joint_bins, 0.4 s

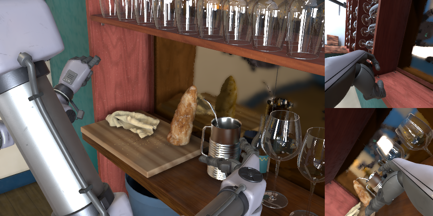R joints -1 26 88 124 -27 -15, 553 -259 1064, 46 88 -6, 88 -45 11, 96, tips 15 -12 123, 26 105 124, 5 106 125, -16 106 122, -40 102 103. L joints 11 -1 76 1 38 -35, 641 284 1172, 94 34 4, -12 42 -90, 16, tips 15 -25 108, 23 -68 109, 5 -43 74, -11 -40 66, -27 -37 60. Torso joints 638. Base. Camera -154 -600 1486, 74 56 -37, 60 -80 0

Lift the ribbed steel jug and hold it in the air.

151 98 67 214 119 49 255 128 128 128 128 128 128 128 128 128 128 128 128 128 128 128 126 116 137 61 124 135 44 128 128 128 128 128 128 128 128 128 128 128 128 128 128 128 128 128 128 128
